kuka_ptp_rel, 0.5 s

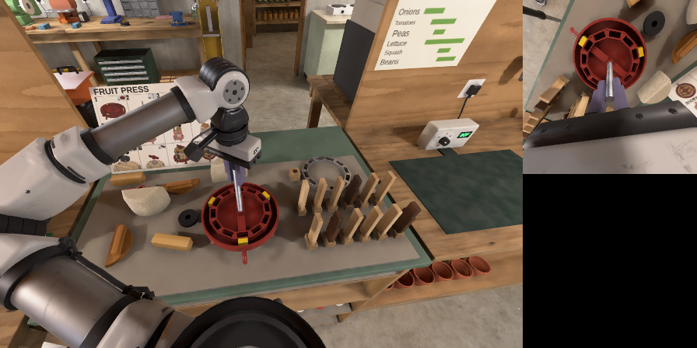R joints -64 100 68 125 69 101 153, 605 -1 1093, 1 0 -100, 61 80 0, 13. Torso joints 675. Base. Camera 250 -11 1468, 69 -10 -72, -14 -99 0

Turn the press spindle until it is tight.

PTP_REL {A1 0.01, A2 0.04, A3 -0.04, A4 0.09, A5 -0.05, A6 -0.09, A7 -0.40}
GRIP(23.4)
